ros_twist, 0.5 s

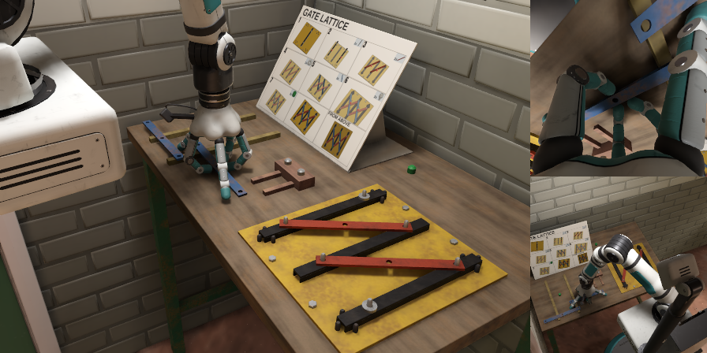R 451 242 2, 0 2 -100, 100 -7 0, 27, tips 0 -21 132, 110 -36 132, 13 18 132, -13 17 133, -113 -37 129. Base. Camera 40 -538 512, 48 71 -52, 83 -56 0

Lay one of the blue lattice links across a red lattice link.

twist: {linear: {x: 0.000, y: 0.000, z: 0.000}, angular: {x: 0.00, y: 0.00, z: 0.00}}
gripper: {position: 0.002}
thumb: {thumb_x: 0.000, thumb_y: 0.016, thumb_z: -0.012}
index: {index_x: -0.009, index_y: 0.003, index_z: 0.007}
middle: {middle_x: -0.009, middle_y: -0.013, middle_z: -0.009}
ring: {ring_x: 0.010, ring_y: -0.013, ring_z: -0.011}
little: {little_x: 0.009, little_y: 0.003, little_z: 0.007}
cmd_vel: {linear: {x: 0.000, y: 0.000}, angular: {z: 0.000}}
